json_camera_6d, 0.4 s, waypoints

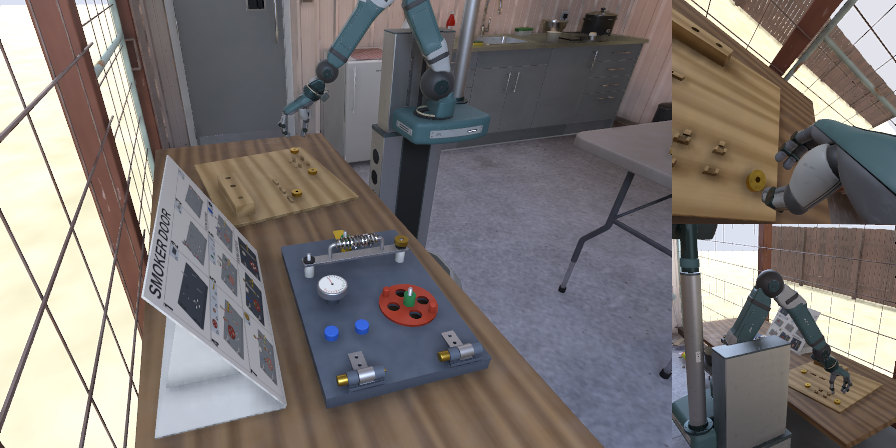R -143 -319 1441, -1 85 53, -100 1 -4, 36, tips 15 21 125, 24 72 125, 6 72 125. Base. Camera 581, 1 -85 -53
{"arm": {"position": [-0.143, -0.319, 1.441], "rotation": [0.039, 0.530, -0.847, -0.999, 0.014, -0.037], "gripper": 0.036, "thumb": [0.015, 0.021, 0.125], "index": [0.024, 0.072, 0.125], "middle": [0.006, 0.072, 0.125]}, "base": [0.000, 0.000, 0.000]}

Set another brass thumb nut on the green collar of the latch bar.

{"arm": {"position": [-0.148, -0.269, 1.468], "rotation": [0.049, 0.530, -0.846, -0.999, 0.018, -0.047], "gripper": 0.036, "thumb": [0.016, 0.021, 0.125], "index": [0.024, 0.072, 0.125], "middle": [0.006, 0.072, 0.125]}, "base": [0.000, 0.000, 0.000]}
